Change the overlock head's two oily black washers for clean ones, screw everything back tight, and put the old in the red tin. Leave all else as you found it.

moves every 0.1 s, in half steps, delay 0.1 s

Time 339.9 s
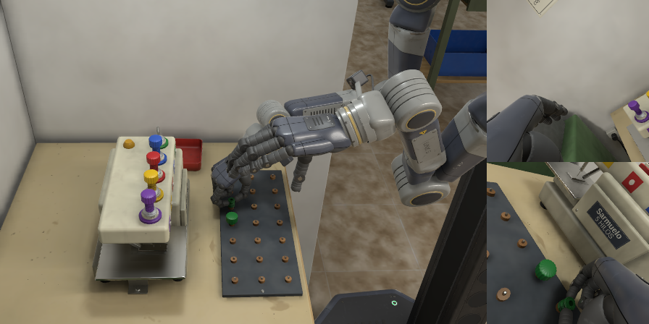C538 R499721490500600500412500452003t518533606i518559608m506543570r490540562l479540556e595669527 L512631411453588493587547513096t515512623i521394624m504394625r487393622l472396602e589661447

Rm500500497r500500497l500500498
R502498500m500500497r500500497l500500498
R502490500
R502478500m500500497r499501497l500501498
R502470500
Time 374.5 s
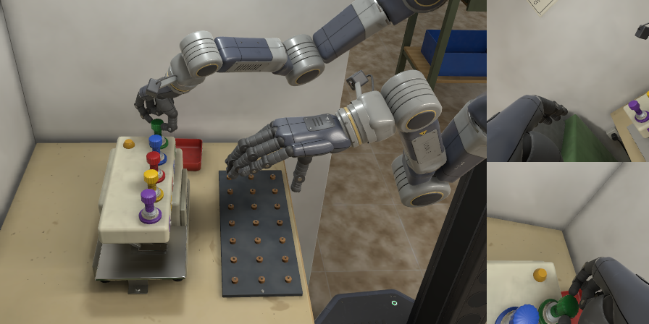C538 R458669494500600500410500544017t516524607i517569608m506544567r491539559l479539554e539644531 L512631411453588493587547513096t515512623i521394624m504394625r487393622l472396602e589661447

R502498500500392500500m500500505l500500503
R500498498500392500500t501500500m500500505e518502557
R500500498498394500500t501503500i500497500m500500505r499501505l500500504
R500498500498396500500t501505500i500495500
R500498500498396500500
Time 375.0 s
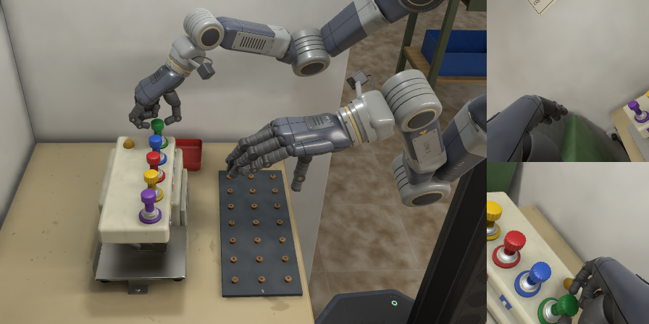C538 R458669494500600501416501446015t517525607i517567608m506544574r490540565l479539558e543644545 L512631411453588493587547513096t515512623i521394624m504394625r487393622l472396602e589661447

R500496498498420502500t500504500
R502496498498452500500t499498500i500499500
R504498498498484500500t500500499i501497499m500500499
R502498498498512500500t500503498i501495498m500500497r500500497l500500498
R504500500500548500500t500505498i501494497l501500497e519528489
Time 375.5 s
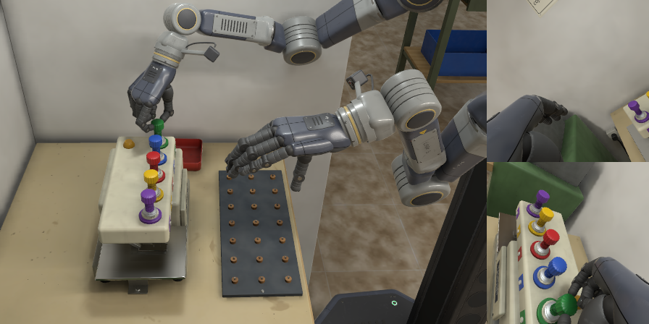C538 R458669494499600500442499419013t517526607i518565608m506544574r490540566l479539559e539639545 L512631411453588493587547513096t515512623i521394624m504394625r487393622l472396602e589661447

R504498502502582500500m500500497
R504498500500600500500t501506498i501493498m500500497r500500497l501501497
R504498500500604500500m500500497
R504498500500604500500m500500497r500500497l500500498
R504498498502608500500m500500497r500501497l500500498
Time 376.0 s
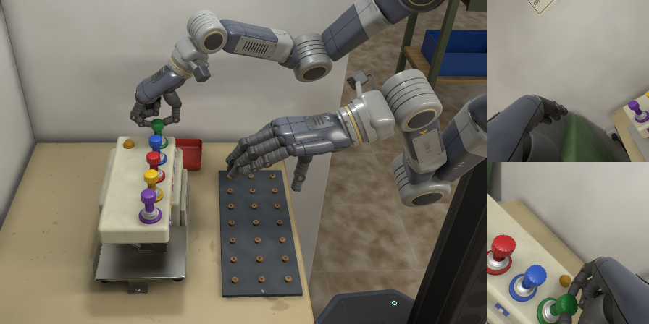C538 R458669494500600500401500488010t517528606i518564608m506544569r490540561l479540555e544647540 L512631411453588493587547513096t515512623i521394624m504394625r487393622l472396602e589661447

R504498498502610500500t501504498i501494497m500500497l500500498
R502498498502610500500i501495498m500500497r500501497l500501498
R502498498502590500500t500502499i500497499m500500499r500500499l500500499
R502498498502556500500t500500499i500500501m500500502r500499501l500500501
Rt500498500i500501500
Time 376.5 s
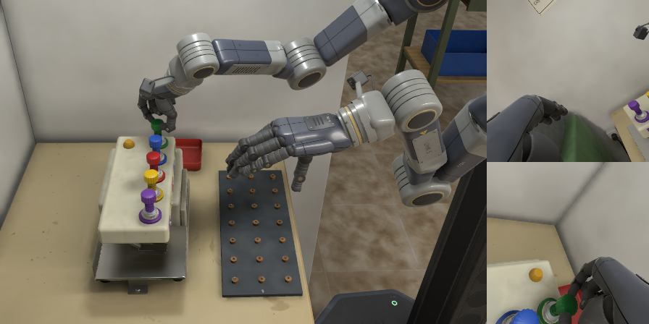C538 R459669494500600500433500574011t517528607i517565608m506544566r490540558l478540553e536641521 L512631411453588493587547513096t515512623i521394624m504394625r487393622l472396602e589661447

R500498500500494500500t500497500i500503499
R502498500500458498500t500496500i500504499r500500501e510514533
R502500502500420498500t500496500
R500500502500398500500t500498500i499503500m500500502r500500502l500500502
R502498500500392500500m500500504r500501503l501499504
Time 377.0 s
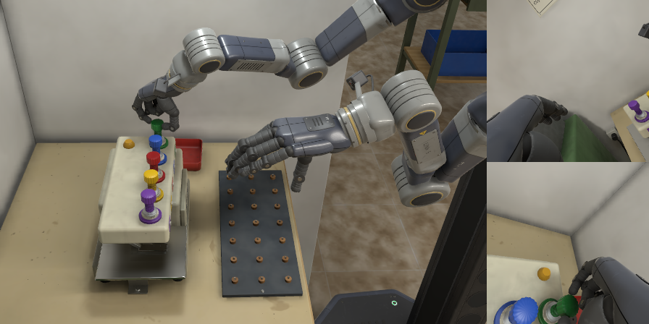C538 R458669494500600500405500532018t517523607i517569608m506544568r490540560l478540554e541647531 L512631411453588493587547513096t515512623i521394624m504394625r487393622l472396602e589661447

R502498500500392500500t500501500m500500505r500501503e520508561
R500498500498394500500m500500504r500501503l501499503
R500498500498396500500t501505500i501495500m500500503r500500504l500500503
R500498498498396500500t501505500l500500502
R500498498498408500500i501495500
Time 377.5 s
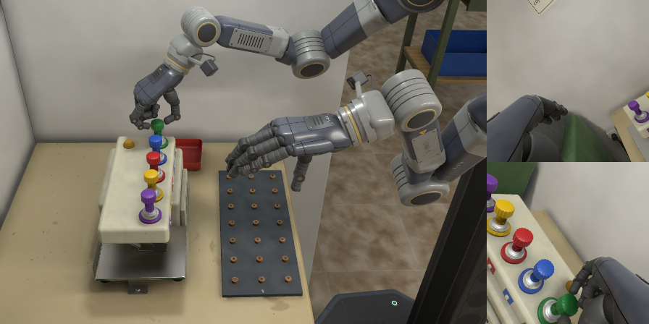C538 R458669494500600501423501437013t517526607i518567608m506543574r490540566l479539559e542644543 L512631411453588493587547513096t515512623i521394624m504394625r487393622l472396602e589661447

R500496498498438500500
R502496498498468500500t499499499i500498499
R504498498498488500500t499502498i500496498m500500498r500500498l500500498
Rt500504497i501495497m500500497r500500497l501500497
R502498500500500500500i501495498m500500497
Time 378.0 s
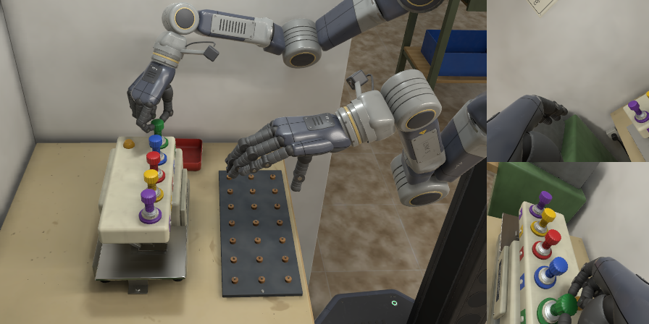C538 R458669494500600500446499416012t517527606i518565607m506543573r490540565l479539559e538640543 L512631411453588493587547513096t515512623i521394624m504394625r487393622l472396602e589661447

Rt501506498i501494498m500500497r500500497l501501497
R502496498500504500500m500500497r500500497
R502498498500516500500m500500497l500500498
R504498500500536500500t500505498m500500497r500500497l500500498
R504500500502568500500
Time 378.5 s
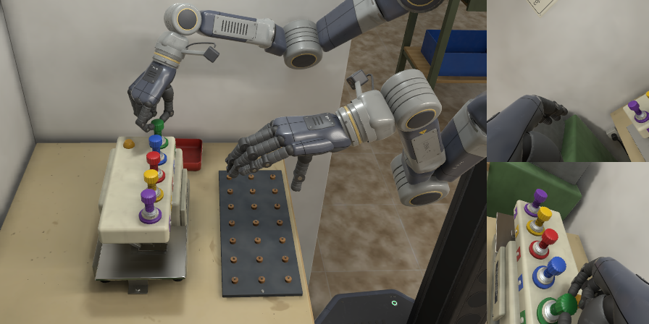C538 R458669494500600500435500424011t517528606i518565608m506544568r490540561l479540555e540642544 L512631411453588493587547513096t515512623i521394624m504394625r487393622l472396602e589661447

R504500500502594500500m500500497r500500497l500501498
R504500500500602500500e516522477
R504500498500604500500m500500497r500501498l500501498
R504500498502606500500
R502500498502610500500
